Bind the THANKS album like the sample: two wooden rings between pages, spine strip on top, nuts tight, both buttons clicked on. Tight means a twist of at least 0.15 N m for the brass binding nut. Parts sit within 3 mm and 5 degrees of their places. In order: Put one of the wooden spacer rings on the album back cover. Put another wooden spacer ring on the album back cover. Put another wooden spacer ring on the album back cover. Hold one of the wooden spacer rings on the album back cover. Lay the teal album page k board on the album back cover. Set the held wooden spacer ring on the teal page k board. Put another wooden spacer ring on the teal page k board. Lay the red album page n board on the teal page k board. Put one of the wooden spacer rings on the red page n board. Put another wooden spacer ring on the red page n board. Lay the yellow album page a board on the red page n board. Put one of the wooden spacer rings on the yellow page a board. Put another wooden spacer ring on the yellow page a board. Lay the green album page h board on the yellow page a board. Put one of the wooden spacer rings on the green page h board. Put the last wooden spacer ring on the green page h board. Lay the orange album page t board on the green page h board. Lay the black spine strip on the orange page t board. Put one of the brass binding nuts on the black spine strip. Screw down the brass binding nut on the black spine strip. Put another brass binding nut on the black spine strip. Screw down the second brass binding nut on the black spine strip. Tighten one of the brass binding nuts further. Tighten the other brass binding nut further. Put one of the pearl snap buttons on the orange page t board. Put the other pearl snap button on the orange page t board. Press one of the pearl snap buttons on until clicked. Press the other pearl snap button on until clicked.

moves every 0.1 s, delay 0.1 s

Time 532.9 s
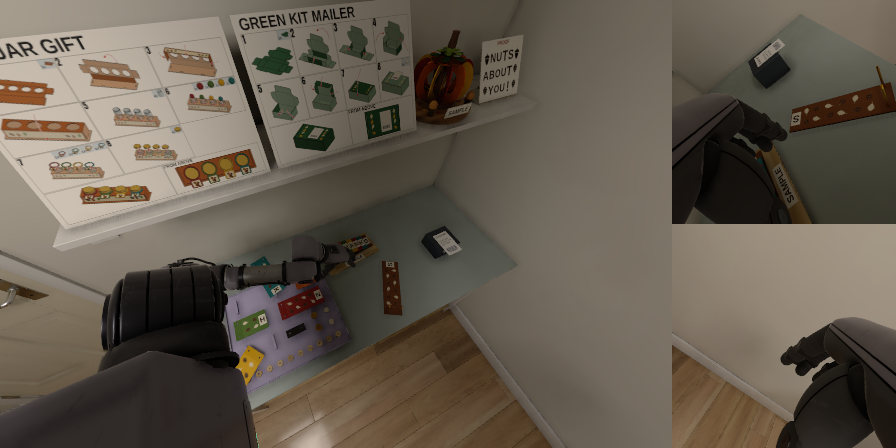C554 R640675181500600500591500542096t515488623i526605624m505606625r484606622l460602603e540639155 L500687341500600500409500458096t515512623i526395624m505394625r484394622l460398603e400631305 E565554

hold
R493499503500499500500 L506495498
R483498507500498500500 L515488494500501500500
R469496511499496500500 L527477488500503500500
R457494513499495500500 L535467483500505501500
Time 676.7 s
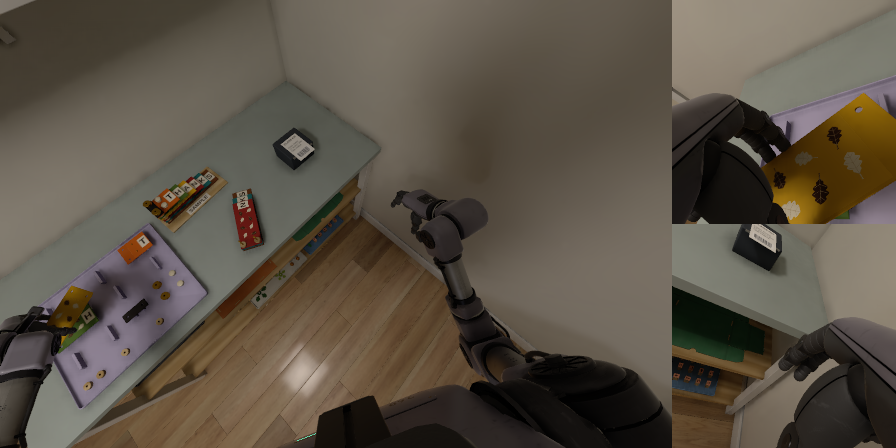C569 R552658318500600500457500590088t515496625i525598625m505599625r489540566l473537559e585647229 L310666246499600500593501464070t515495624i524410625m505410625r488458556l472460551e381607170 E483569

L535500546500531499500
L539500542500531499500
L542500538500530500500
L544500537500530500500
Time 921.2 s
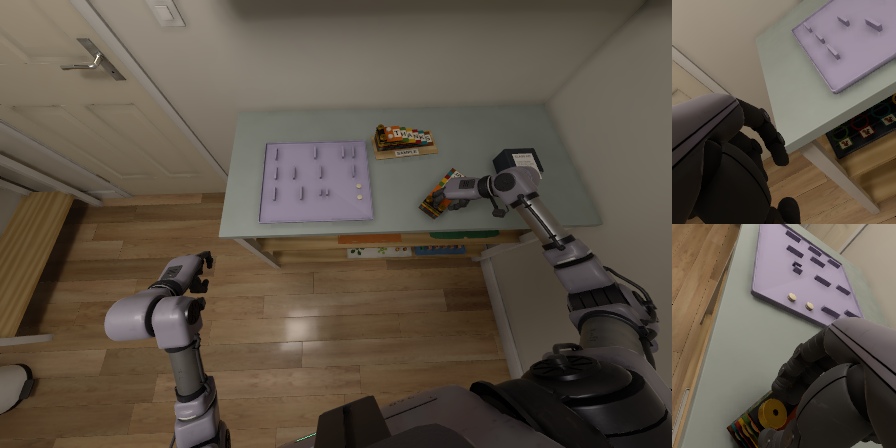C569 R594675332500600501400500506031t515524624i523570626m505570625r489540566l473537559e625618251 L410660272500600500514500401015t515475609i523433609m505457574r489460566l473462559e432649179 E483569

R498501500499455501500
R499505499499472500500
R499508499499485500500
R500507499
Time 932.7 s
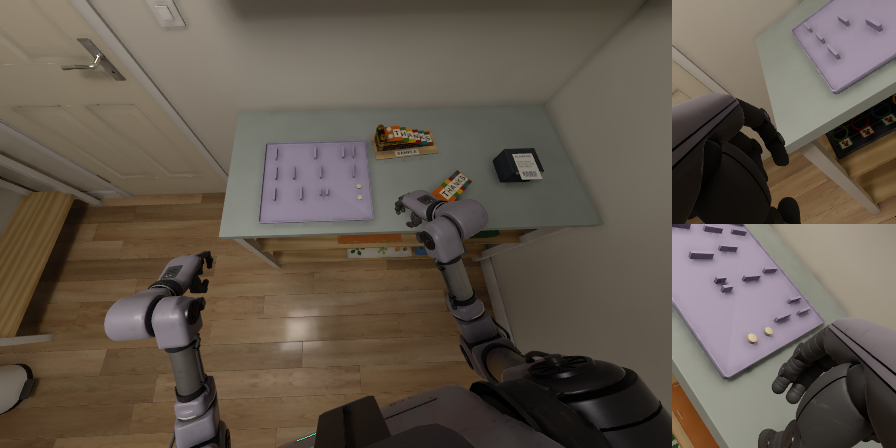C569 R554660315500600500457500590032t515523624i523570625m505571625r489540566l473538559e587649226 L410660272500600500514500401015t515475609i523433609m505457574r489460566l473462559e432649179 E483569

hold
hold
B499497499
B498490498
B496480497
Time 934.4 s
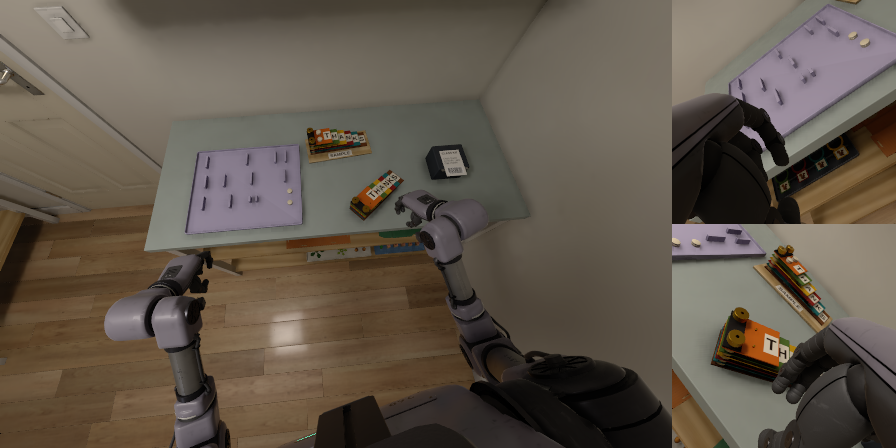C569 R562660317500600500458500591032t515523624i523570625m505571625r489540566l473538559e595649227 L419660275500600500513500401015t515475609i523433609m505457574r489460566l473462559e439649182 E483569

B482428489
B483431490
B484433490
B485437491
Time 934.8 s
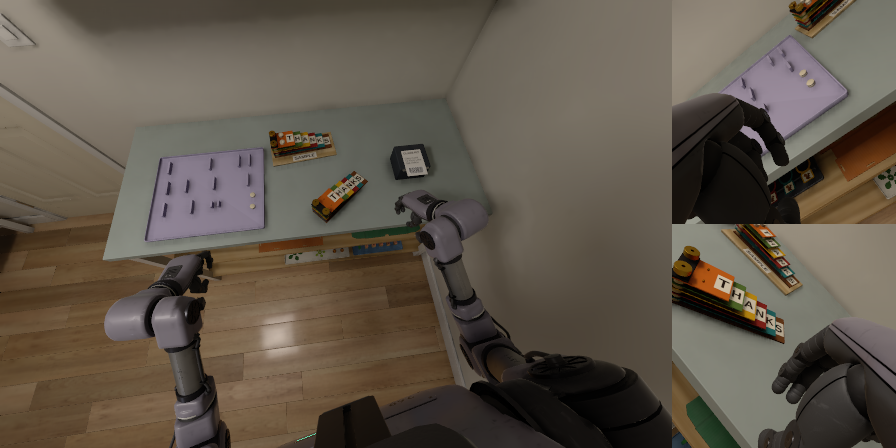C570 R558659319500600500456500590032t515523624i523570625m505571625r489540566l473538559e596648230 L415659274500600500515500401015t515475609i523433609m505457574r489460566l473462559e441648183 E483569

B485441491
B487448493
B489455493
B491462495
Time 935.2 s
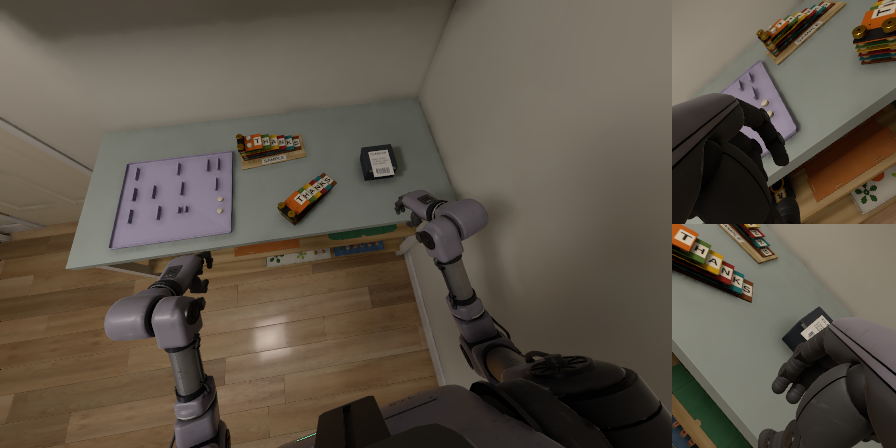C569 R559661317500600500458500591032t515523624i523570625m505571625r489540566l473538559e593650227 L415661275500600500513500401015t515475609i523433609m505457574r489460566l473462559e437650183 E483569

B492469495
B494477497
B497485498
hold
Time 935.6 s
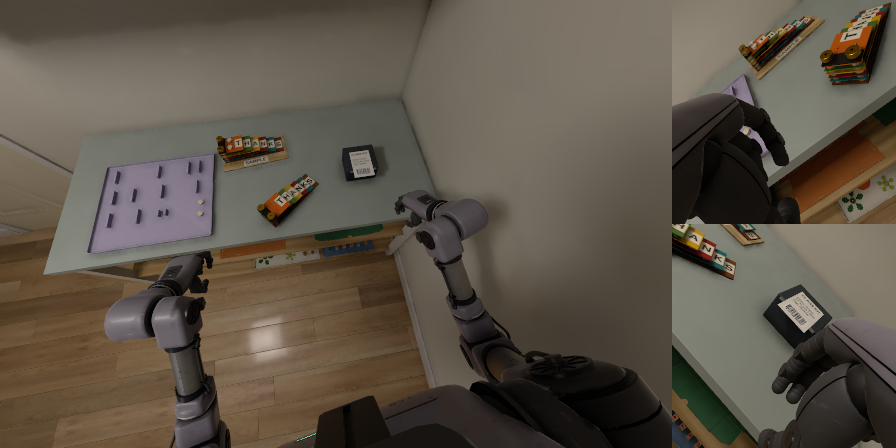C569 R553658323500600500457500590032t515523624i523570625m505571625r489540566l473538559e587648234 L410659280500600500514500401015t515475609i523433609m505457574r489460566l473462559e432648187 E483569

hold
hold
hold
hold
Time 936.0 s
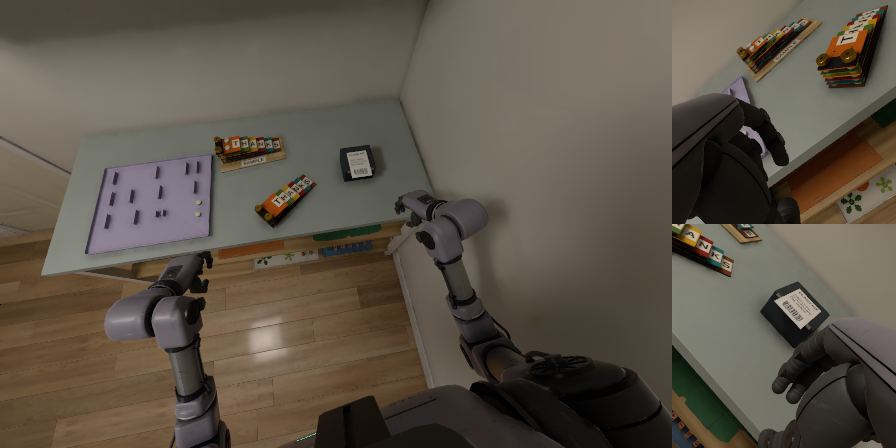C569 R553661315500600500457500590032t515523624i523570625m505571625r489540566l473538559e586650225 L409661272500600500514500401015t515475609i523433609m505457574r489460566l473462559e431650179 E483569

hold
Lt500502503i500496505m500500503
Lt500511511i501486513m500496520
Lt500525516i502472516m500478541
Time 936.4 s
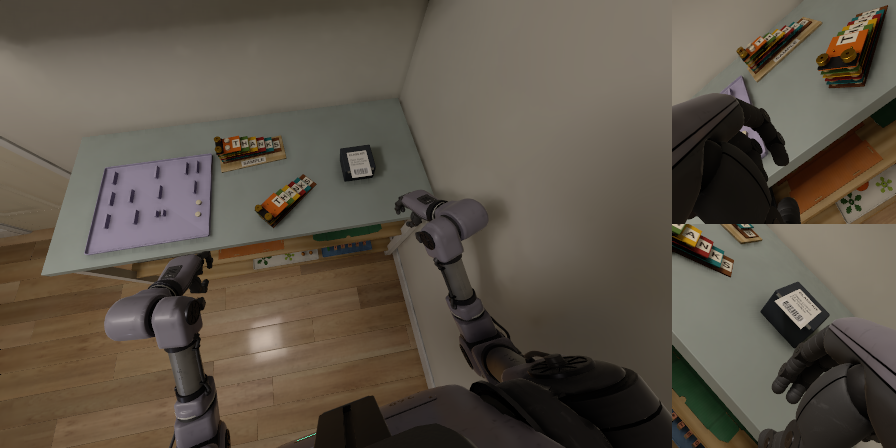C569 R553661315500600500457500590032t515523624i523570625m505571625r489540566l473538559e586650226 L409661272500600500514500401018t515476610i523430613m505457576r489460566l473462559e431650179 E483569

Lt500531511i503468509m500453546
Lt500525503i502480502m500449529
Li501491498m500458509
Lt500506498m500478500
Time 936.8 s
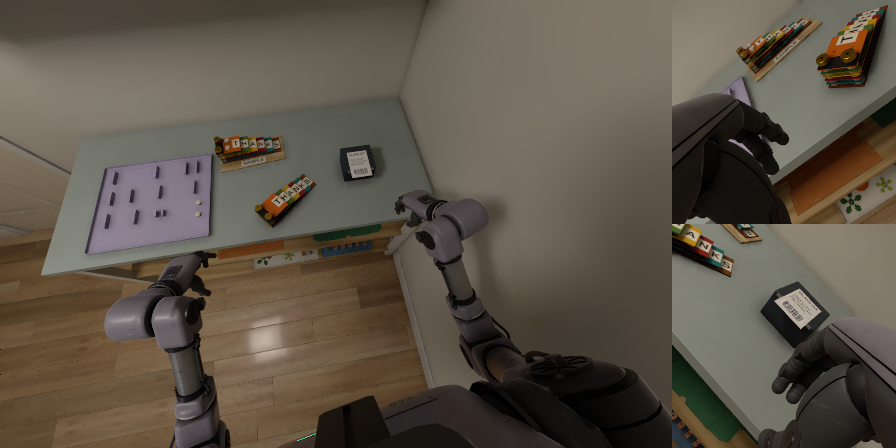C569 R553661315500600500457500590032t515523624i523570625m505571625r489540566l473538559e586650226 L409661272500600500514500401091t515508624i526396625m505409626r489460566l473462559e431650179 E483569

hold
hold
Ri500501500 Lt500501500
Rt515504501i501511501m500505501r500500501
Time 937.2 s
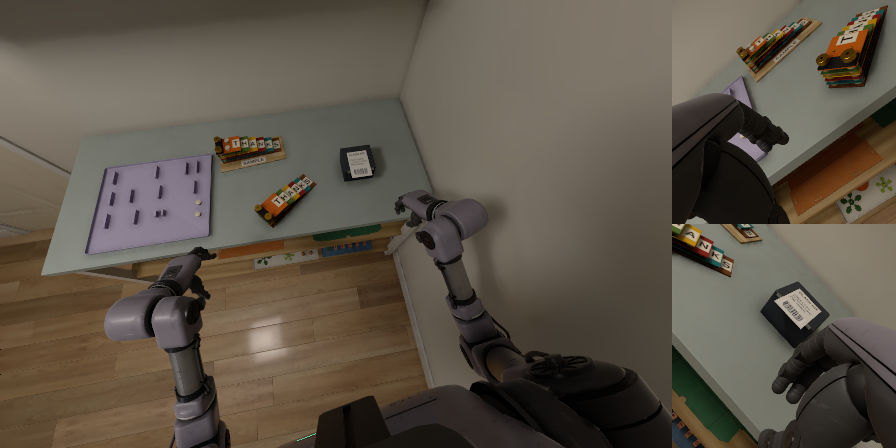C569 R553661315500600500457500590032t515523624i523570625m505571625r489540566l473538559e586650226 L409661272500600500514500401096t515512623i525399626m505394625r489460566l473462559e431650179 E483569

Rt540525493i503535497m500526504r500499516l500499507
Rt550545477i505553486m500550499r499526547l499507528
Rt535560461i506557473m500570479r494577547l492542544
Rt500559457i504535478m500555474r492598517l484578523
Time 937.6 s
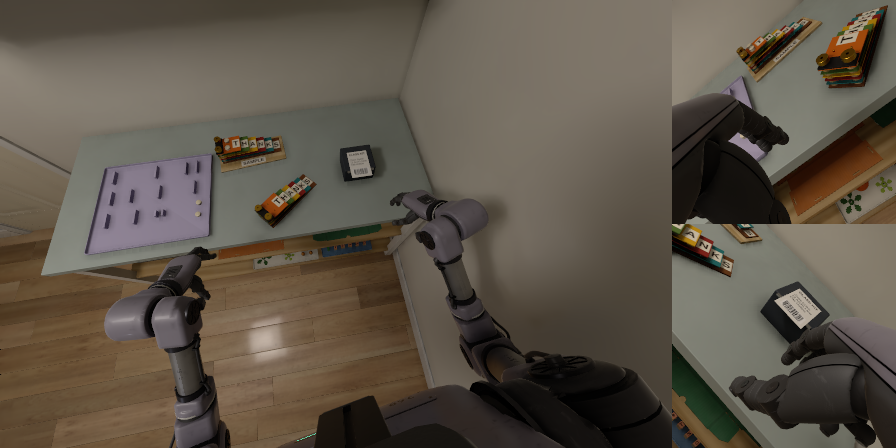C569 R553661315500600500457500590043t572575595i529632608m505635618r486588622l469560600e586650226 L409661272500600500514500401096t515513623i525399626m505394625r489460566l473462559e431650179 E483569

Rt487538471i502515489r493575487l484576496
Rt492514490i501506494m500505495r497531482l492537487
Rt497499502i499493507m500492506r499509492l498508494
Rt497485510i496463525m500457521r502483511l501493505
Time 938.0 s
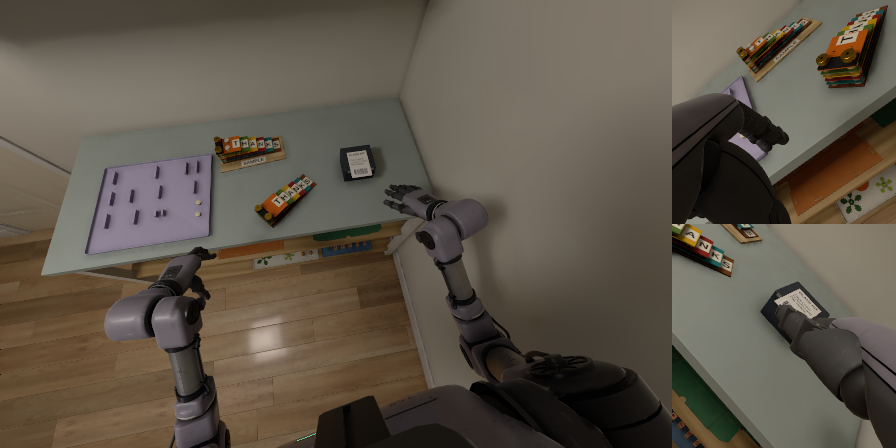C569 R553661315500600500457500590028t561600577i530638603m505648608r480640603l457616592e586650226 L409661272500600500514500401096t515513623i525399626m505394625r489460566l473462559e431650179 E483569

Rt486472512i493432526m500412504r507430513l508461513
Rt475460507i492424513m500408468r508404480l515428492
Rt467457496i495447501m500441450r506426453l513433466
Rm500481463r502470453l507463457
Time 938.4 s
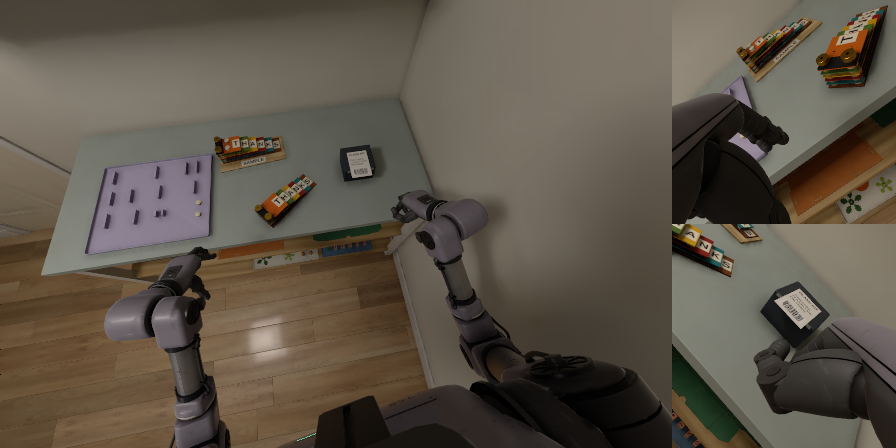C569 R553661315500600500457500590000t535561587i521558628m505547589r489544590l472546587e586650226 L409661272500600500514500401096t515513623i525399626m505394625r489460566l473462559e431650179 E483569

Rm500497486l501492474
Rt493496496i500501501m500499496r500500492
Rt494499497l500500497
Rt499499498
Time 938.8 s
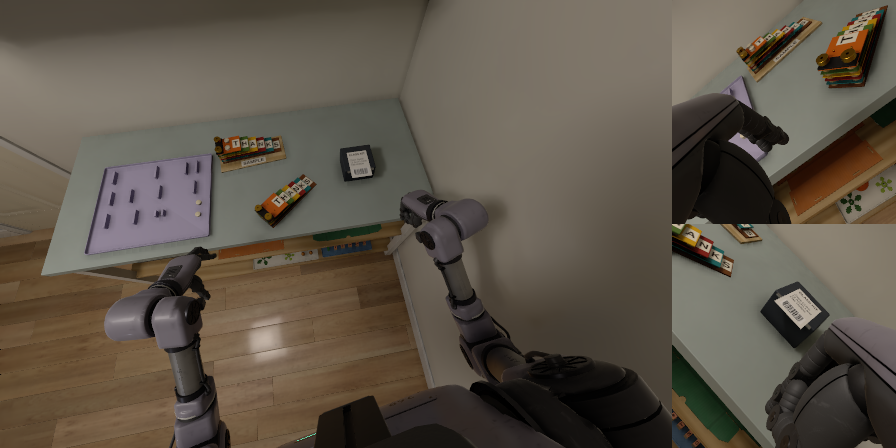C569 R553661315500600500457500590000t524545583i520548625m505543575r489540567l473538560e586650226 L409661272500600500514500401096t515513623i525399626m505394625r489460566l473462559e431650179 E483569

Rt497499498
Ri500499500
hold
Rt500500499i500499500
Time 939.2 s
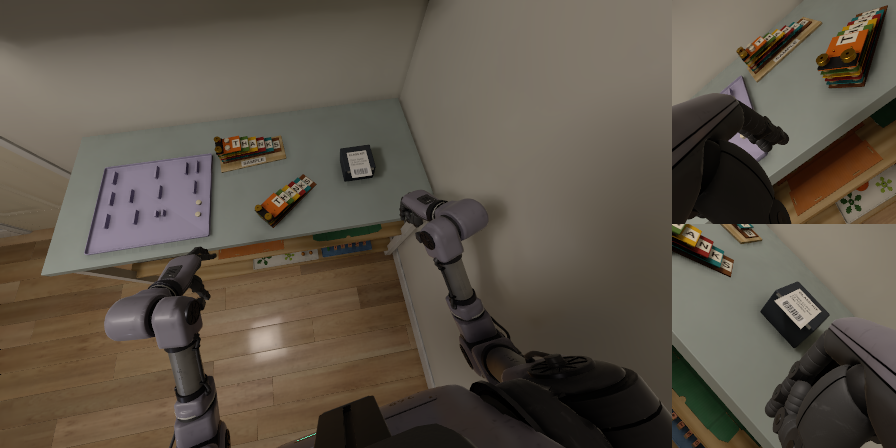C569 R553661315500600500457500590000t521544581i520547624m505543575r489540566l473537560e586650226 L409661272500600500514500401096t515513623i525399626m505394625r489460566l473462559e431650179 E483569

Ri500501500
Ri500501500
Ri500501500
hold
L500500501t500494501i500498499m500501500
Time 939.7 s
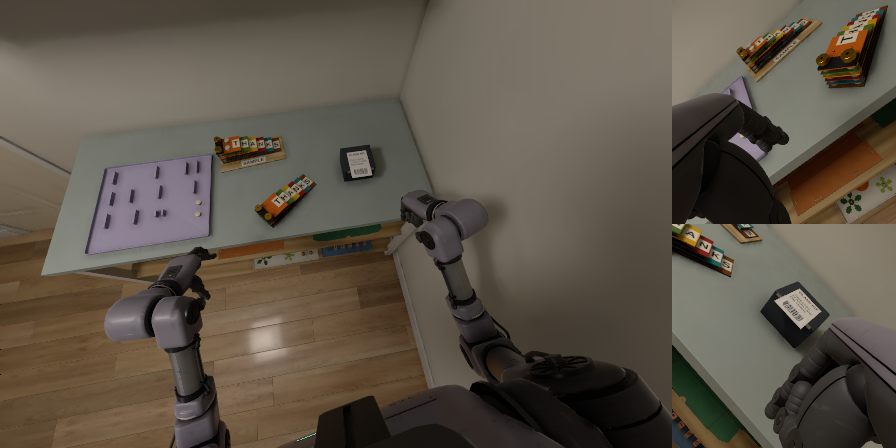C569 R553661315500600500457500590000t521544580i520545624m505543575r489540566l473537560e586650226 L409661272500600500514500401096t515513623i525399626m505394625r489460566l473462559e431650179 E483569

R496503509501499501500i500502501 L503503513500501500500t500491501i500502499m500505500
R491508520502499502500 L508506529500503500500t500489501i500505499m500508500
R483512535503498504500 L514509546500505500500t500489500i499508499m500510500
R474515546503496505500 L516510555500506500500t500489500i499508499m500511500
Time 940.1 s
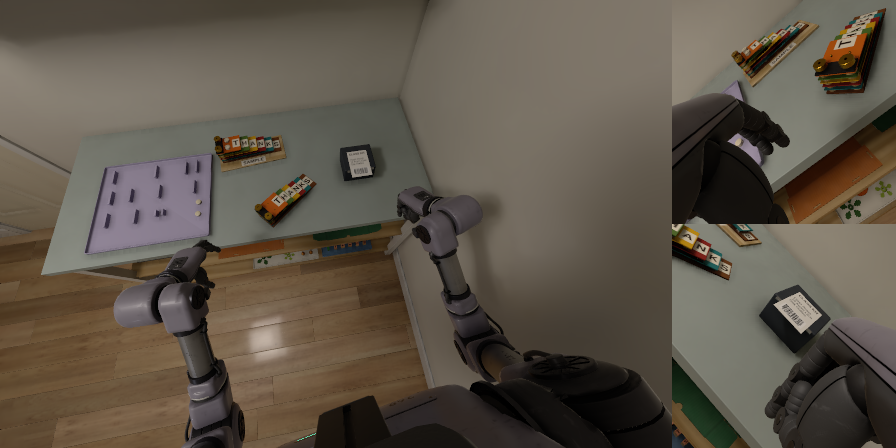C569 R548664325496600503455496589000t521544580i520547625m505543575r489540566l473537560e581651230 L413664285500600500509499400079t515499624i525406625m505403625r489460566l473462559e440653193 E483569

R466516550504495505500 L517512559500506500500t500489500i499509500m500511500
R461514549505494505500 L517512560501506500500t500489500i499510500m500511500
R457512546505494506500 L518512560501506501500t500489500i499511500m500511500
R454509543505493506500 L518512559501506501500t500489500i499511500m500511500
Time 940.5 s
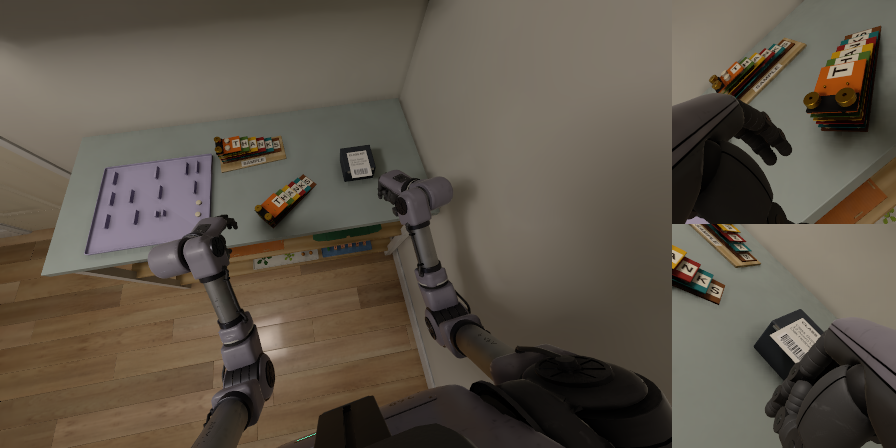C569 R534670342489599507450489586000t521544580i520547625m505543575r489540566l473537560e564651244 L420668306500600500501500400055t515487624i524417625m505416625r489460566l473462559e453649217 E483569

R451506540505493505500 L520512559501506500500t500490500i499511500m500511500
R448503537506492504500 L520512556500505500500t500493500i500505500m500511500
R445500533506492504500 L522512545t500498500i500504500m500505500
R443496530506492504500 L521511531501501500500t500498500i500503500m500504500
